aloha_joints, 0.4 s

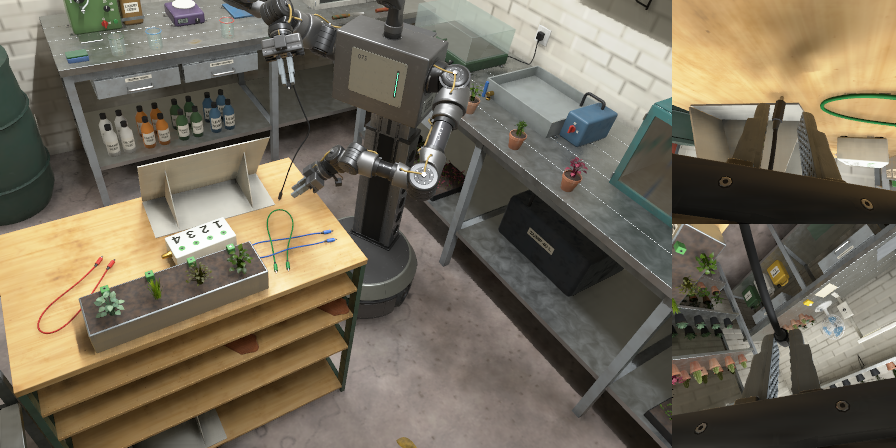R joints 128 31 -87 99 -60 10 -33, 585 -68 529, 55 57 -61, -54 80 25, 12. L joints 62 14 -83 105 -45 -42 89, 496 -94 49, 39 -59 -71, 86 50 5, 28. Torso joints 797. Base. Camera 1676 672 1257, -64 -32 -69, -51 86 7
[1.077, 0.245, -1.456, 1.834, -0.779, -0.734, 1.549, 0.25, 2.241, 0.540, -1.514, 1.730, -1.041, 0.172, -0.584, 0.11, 0.797, 0.000, 0.000, 0.000]

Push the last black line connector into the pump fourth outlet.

[1.060, 0.240, -1.461, 1.821, -0.731, -0.750, 1.508, 0.25, 2.242, 0.541, -1.514, 1.729, -1.041, 0.173, -0.585, 0.00, 0.797, 0.000, 0.000, 0.000]
